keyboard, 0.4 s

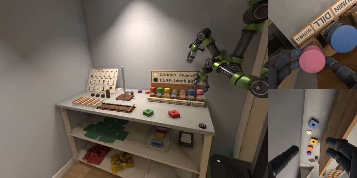R 485 129 1132, -30 94 19, -15 15 -98, 51, tips 0 -34 145, 12 33 147, -12 34 147. L 519 357 946, 0 100 0, -41 0 91, 41, tips 0 30 145, 12 -28 147, -12 -28 147. Base. Camera 478, -2 31 95, 100 6 0

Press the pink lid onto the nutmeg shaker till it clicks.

L> r6 w1 z9 thumb 0 7 1 index 0 -8 1 middle 0 -8 1
